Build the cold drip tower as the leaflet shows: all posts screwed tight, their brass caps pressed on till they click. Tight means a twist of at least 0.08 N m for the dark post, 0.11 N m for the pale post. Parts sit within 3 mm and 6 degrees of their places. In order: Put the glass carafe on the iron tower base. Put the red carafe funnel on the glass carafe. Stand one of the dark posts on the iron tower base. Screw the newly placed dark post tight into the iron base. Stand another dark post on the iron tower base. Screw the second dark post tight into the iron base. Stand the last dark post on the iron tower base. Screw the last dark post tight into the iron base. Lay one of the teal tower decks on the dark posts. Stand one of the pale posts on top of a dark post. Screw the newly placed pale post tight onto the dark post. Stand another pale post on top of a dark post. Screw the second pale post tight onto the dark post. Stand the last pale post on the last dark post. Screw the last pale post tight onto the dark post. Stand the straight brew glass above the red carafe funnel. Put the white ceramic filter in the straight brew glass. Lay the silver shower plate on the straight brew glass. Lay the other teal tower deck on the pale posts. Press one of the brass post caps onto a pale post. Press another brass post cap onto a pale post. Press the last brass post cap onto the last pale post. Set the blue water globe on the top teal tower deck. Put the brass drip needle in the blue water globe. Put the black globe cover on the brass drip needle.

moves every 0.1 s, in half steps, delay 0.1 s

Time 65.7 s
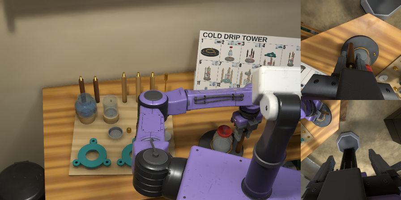C548 R610745446500600500596500472094e675691393 L588817495500600500413500451027e506756475

L498500499500328500500e503474505
L500498500500328500500e503472505
L498500499500328500500
L500498500500328500500e503470505
L500498500500328500500
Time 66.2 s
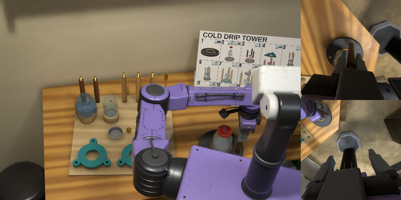C548 R610745446500600500596500472094e675690393 L587817495500600500506500400027e506750476

L500498500498328499500e505474504
L500500500498328499500
L500500500498328499500e503470502
L500500500500332500500e506468502
L500500500500352500500
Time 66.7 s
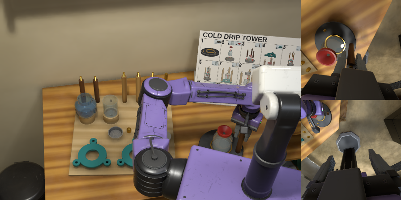C548 R610745446500600500596500472094e675690393 L587817495500600500587500451027e507744477

L501498498500380500486
L500500500500422500500e504484501
hold
hold
L500500500500494500500
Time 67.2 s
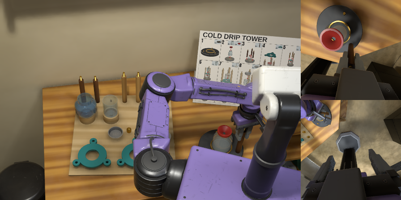C548 R610746446500600500596500472094e675691393 L588817495500600500594500534019e508740477

L500500500500498500490
hold
hold
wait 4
L500502500500524500500
L500504500500554500500e496516499
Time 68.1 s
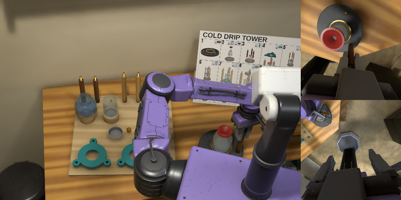C548 R610745446500600500596500472094e675691393 L588817495500600500593500536019e508740477

L500506500500596500500
L500508500500630500500e494534498
L499508502500654500500e492540497
L499508502500666500500e492540497
L499508502500672500500e495538496
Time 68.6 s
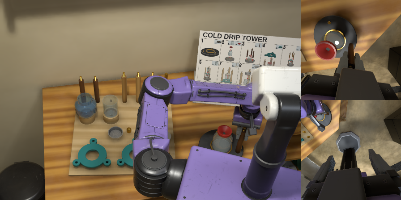C548 R610745446500600500596500472094e675690393 L588818495500600500595500469019e508743477

L499508502500674500500e494536495
L499508502500674500500e492538494
L499508502500674500500e497534495
L498508503500672500500e495536493
L498508503500672500500e495532493
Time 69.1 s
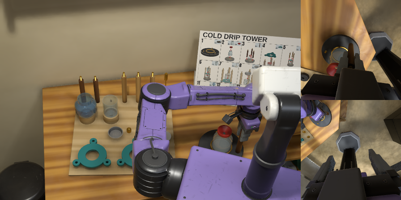C548 R610745446500600500596500472094e675690393 L588818495500600500525500403019e507750476

L498508503500672500500e493532492
L496508505500674500500e498530493
L496508505500674500500e498530493
L496508505500674500500e498528493
L498508506500674500500e499530492
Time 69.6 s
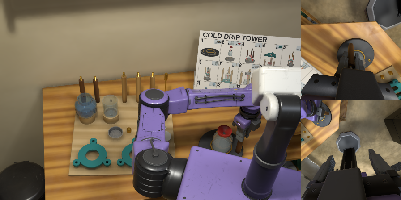C548 R610745445500600500596500472094e675690393 L588818494500600500417500444019e506755475

L498508506500672500500e499530492
L498508506500672500500e502530491
L498508506500674500500e499526492
L498508506500674500500e500528490
L499508504500672500500e502526491
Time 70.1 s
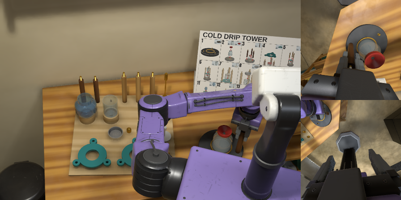C548 R610745445500600500596500473094e675690393 L588818495500600500408500539019e506760474

L499508502500650500500e502524491
L496508502500622500500e501520493
L496506502500582500500
hold
hold
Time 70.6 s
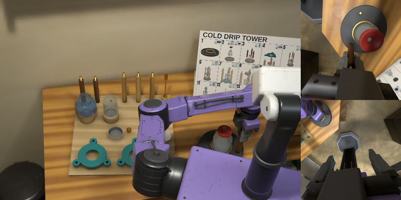C548 R610745445500600500596500472094e675690393 L588818495500600500478500598019e507763473

hold
hold
hold
L498506503500502500513
hold
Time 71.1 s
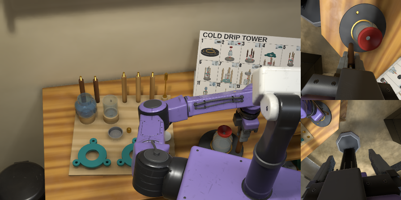C548 R610745446500600500596500472094e675690393 L588818495500600500483500599022e507764473

hold
hold
hold
hold
hold
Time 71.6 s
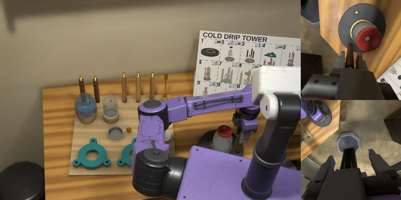C548 R610745446500600500596500472094e675690393 L588819495500600500484500599032e506764472

hold
L500488500
L500472500
L500442500
L497416500502496501500e499458514
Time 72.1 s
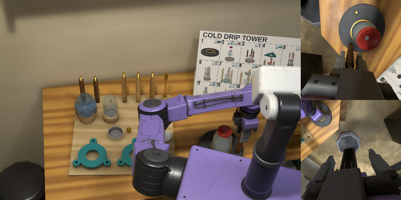C548 R610745446500600500596500472094e675690393 L588817495500600500484500599032e506763473

L493394502500476503500e496440518
L485386506499452504500e495426519
L459400516497420508500e478418518
L432422528495394509500e455422513
L401454539493378509500e432440505
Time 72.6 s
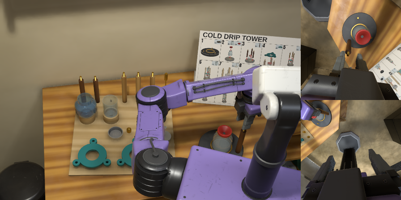C548 R610745446500600500596500472094e675690393 L585798496498600499460500592032e505752476

L379478550491372508500e411450497
L366496558489370507500e405468489
L360504558488372506503e398474481
L360506558486372505500e400478475
L362508560486372502500e405482472
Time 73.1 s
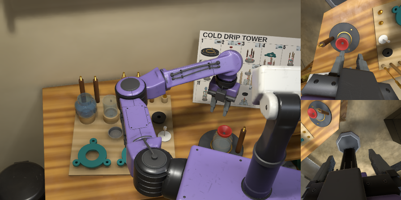C548 R610745446500600500596500472094e675690393 L562795506497600491405501533035e490743475

L365506559487372500500e407488466
L365508562487372497500e411494461
L365508562487374497500
L364508564488374496500
L366506565491374493500
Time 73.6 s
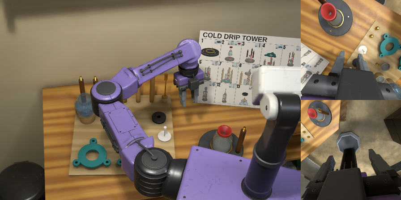C548 R610745446500600500596500472094e675690393 L537796518509598484413501452035e472741469

L367506566492374491500e432498454
L366508568493374489500e436500452
L365508569496374489503e441506452
L363508571499374489500
L362508573499372489500
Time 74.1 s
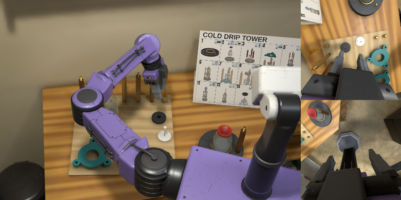C548 R610745446500600500596500472094e675690393 L514798529524597492468500405038e459740460

L362506573501374488500
L359506573504374488500
L357506573506374489500
L354506574507372491500
L354506574509372492500
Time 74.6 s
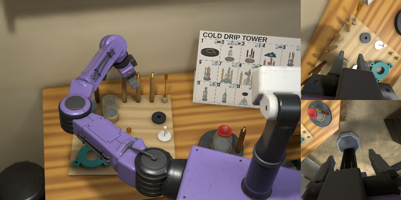C548 R610745446500600500596500472094e675690393 L485799544528594518556499417038e451740453

L354506574511374493500e496504492
L359506567511380496500
L369506560511390499503
L397504547510414500500
L426502533509438502500
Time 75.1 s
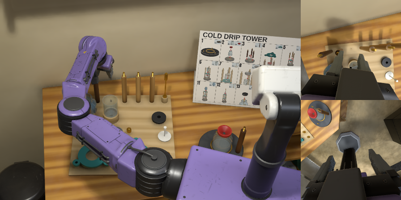C548 R610745446500600500596500472094e675690393 L459800557508592539598499481041e451740452

L458500521506464502500
hold
L492500504502492501500
hold
hold
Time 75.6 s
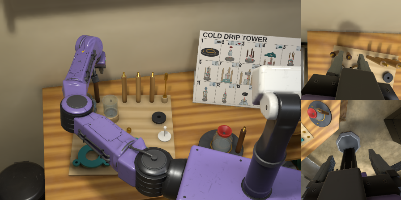C548 R610745446500600500596500472094e675690393 L451801560499591542600500503041e452740454

hold
L500510500
L500522497
L500546497
L500566497
L498582499
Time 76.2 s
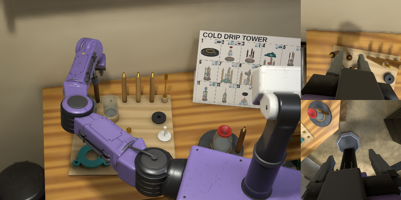C548 R610745446500600500596500472094e675690393 L451804560499591542600500503041e452740454

L500586500
L500574500
L500556500
L501532498
hold
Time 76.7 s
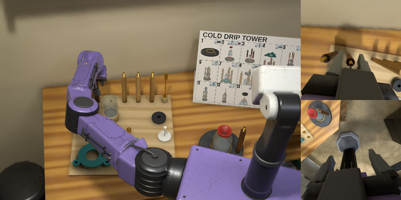C548 R610745446500600500596500472094e675690393 L451818560499591542600500503041e455744456

hold
hold
hold
L500500500499500502472
hold
hold
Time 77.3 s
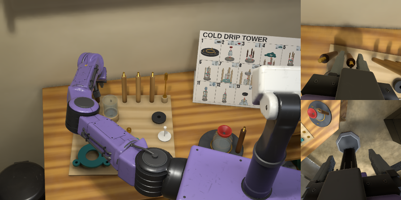C548 R610745446500600500596500472094e675690393 L451820560499591542600500503022e455745456

L500500500500500500500
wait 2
L500488500500500500490e495506496
L500472500e492498494
L503440500500496500500
L508410496500490500500
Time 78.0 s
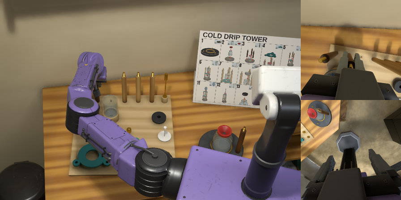C548 R610745446500600500596500472094e675690393 L451819560498591542600500503019e455745456

L530390488500482500500
L557388479500476500500
L590412466500474500500
L614444457500474500500
L632476451500476500500e492490491
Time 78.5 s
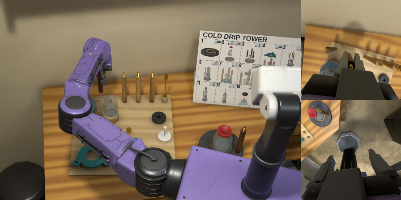C548 R610745446500600500596500472094e675690393 L457801558494591542599500513019e451739452

L642496448500478500500e502496504
L646506446498480499500e512500514
L647510448498480499500e520498523
L647512445498480499500e528498532
L646512446500480500500e539494538
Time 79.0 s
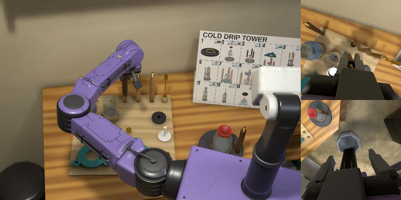C548 R610745446500600500596500472094e675690393 L483798549488591541596500528019e451737452

L646510446500480500500e546496546
L646510446500480500500e555496550
L646510446500480500500
L644512445500480500500
L644510445500480500500
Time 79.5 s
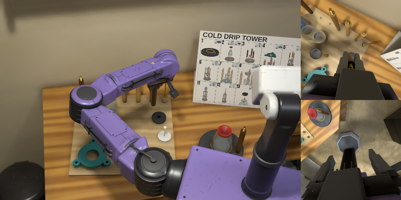C548 R610745446500600500596500472094e675690393 L510800539483591539592500540019e459737460

L644510445500480500500e591494556
L646510446500478500500e602496554
L646510446500478500500e610498551
L646510446500480500500e620492545
L644510445500480500500e627492538
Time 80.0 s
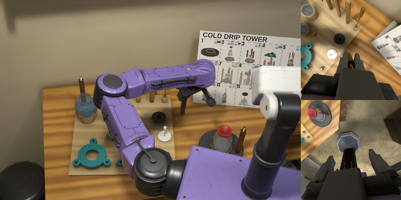C548 R610745446500600500596500472094e675690393 L535802529478591536586500551019e477735471

L637510447500482500500e625492529
L627508452501482498500e616496520
L599508461501486498500e597500512
L572506473e569500506
L541504484e539502502
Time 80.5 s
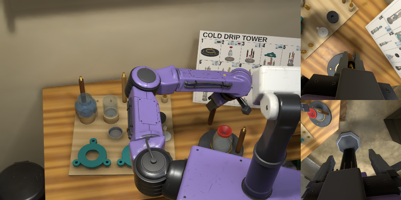C548 R610745446500600500596500472094e675690393 L563804519473591533578500563019e499734477

L520500490498498499500
hold
hold
hold
L500500500
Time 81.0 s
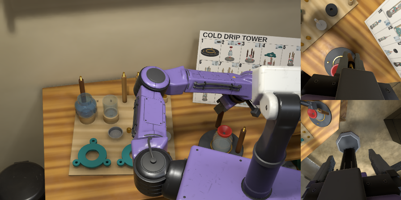C548 R610745446500600500596500472094e675690393 L568805517473591532577500564019e504734477

L500502500
L502510501
L503520502502500501500
L503534502
L504546501
L503548500e507526501
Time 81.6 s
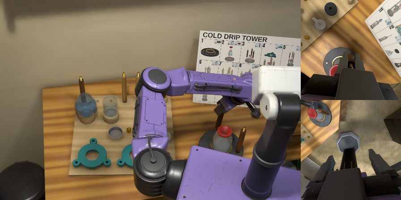C548 R610745446500600500596500472094e675690393 L568808517472591532577500564019e505735477

L500542500e506526499
L500534500e503522500
L500526500e503520500
L500518500e498510499
hold
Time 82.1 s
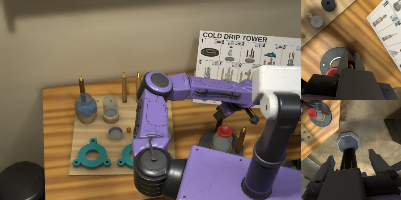C548 R610745446500600500596500472094e675690393 L568815518472590532577500564019e507739477

hold
L503506492500500500500
hold
hold
L503506492500500500510
hold
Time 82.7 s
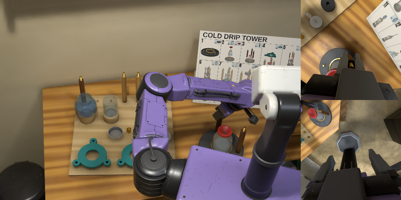C548 R610745446500600500596500473094e675690393 L568815518473590533576500565019e507740477

hold
L502498501
L499498502498500499500
L500500500487500490500
L502502497476500479500
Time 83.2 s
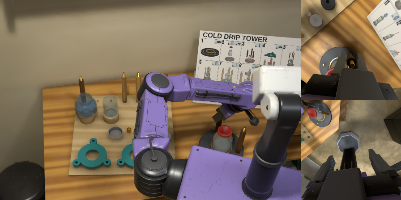C548 R610745446500600500596500472094e675690393 L569816517472590533577500564029e507740477

L504502495465500470500
L505502494459500465500e452524496
L505502494457500464500
L505502494459496465500
L504500495471478472500
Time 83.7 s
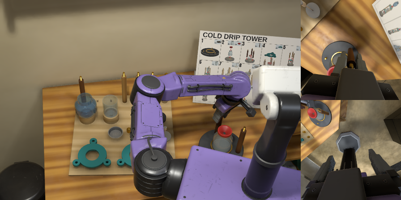C548 R610745446500600500596500472094e675690393 L569817516488598513576500564029e500743477

L502500497484458482500
L502500497493440492500e497498500
L501500498500436497500
L500500500500450500500
hold
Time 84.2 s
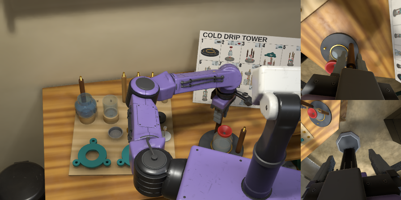C548 R610745446500600500596500472094e675690393 L570817516500600500558500581029e498744477

L499498502500486500500
L500500500500496500484
hold
hold
hold
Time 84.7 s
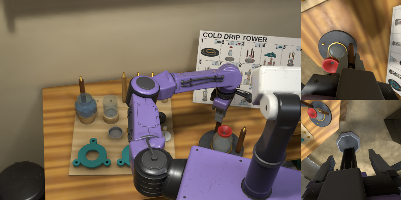C548 R610745446500600500596500472094e675690393 L570817516500600500547500588019e498743477

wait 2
L500500500500524500490
L500500500500554500500e498512499
L500500500500596500500
L498500499500630500500e492524497
L498500499500654500500
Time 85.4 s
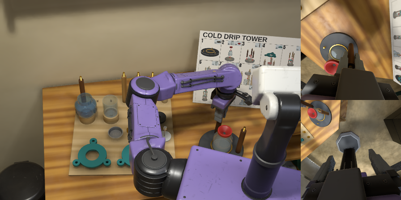C548 R610745446500600500596500472094e675690393 L570817516500600500564500577019e498744477

L498500499500666500500e495530496
L498500499499670502500
L498500499499672502500e501532496
L498500499499672502500
L498500499499672502500e499528494
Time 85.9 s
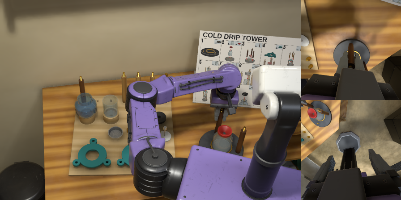C548 R610745446500600500596500472094e675690393 L570817516500600501599500483019e497749476

L498500499499672502500
L498500499500672503500e502528494
L498500499500672503500
L498500499500672503500e502526494
L497500500500672503500
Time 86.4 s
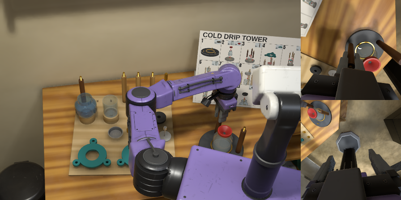C548 R610745446500600500596500472094e675690393 L570817516501600500539500408019e497754475

L497500500500672503500e502522494
L497500500500672503500
L497500500500674503500e502520494
L497500500502674501500e502522494
L497500500502674501500
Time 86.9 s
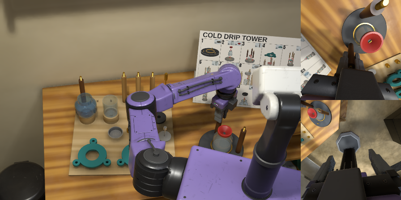C548 R610745446500600500596500472094e675690393 L570817516500600500426500433019e497757474

L497500500502672501500e501522493
L497500500502672501500
L499500502502672501500e505522494
L499500502502668501500
L499500502502648501500e505520494
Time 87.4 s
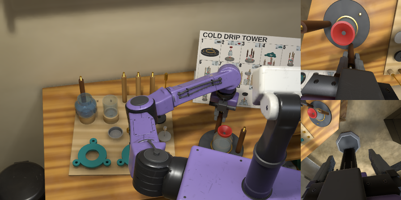C548 R610745446500600500596500472094e675690393 L570817516500600500407500538019e497761473

L499500502502614501510
L499500502502554501508
L501500498500490500500
L501500498500424500500e499494502
L501500498500376500500
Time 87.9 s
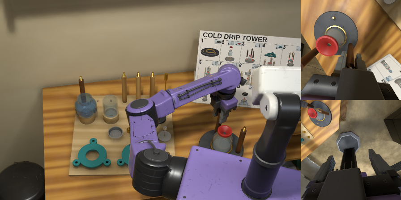C548 R610745446500600500596500472094e675690393 L570817516500600500449500586027e498763472

L500500500501346498500e498490503
L500500500501334498500
L500500500501330498500e496484505
L500498500500328500500
L500498500500328500500e496480505
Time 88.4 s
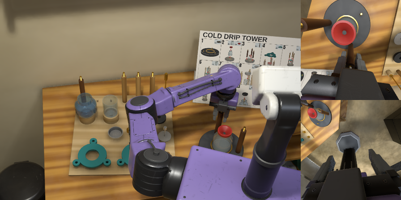C548 R610745446500600500596500472094e675690393 L570817516500600501401500513027e497760473

L498500499500328500500e498482506
L500500500500328500500
L500500500501328498500e501484506
L500500500501326498500
L498500499501326498500e499484504
